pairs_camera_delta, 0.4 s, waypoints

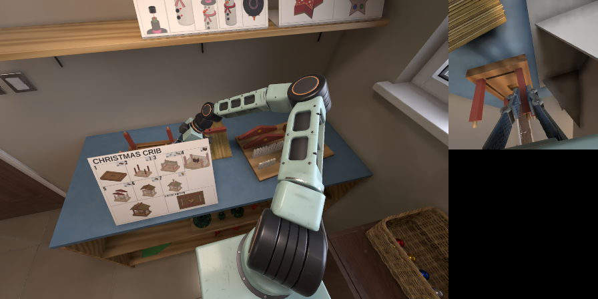R -241 5 833, -70 53 48, 16 77 -62, 17. Base. Head -14 51. Camera 766, 0 -63 -78

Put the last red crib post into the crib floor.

position x=+0 y=+5 z=+7 grip=-17 | base forward=+0 left=+0 turn_left=+0.0 | head pan=+0.1 tilt=-0.2
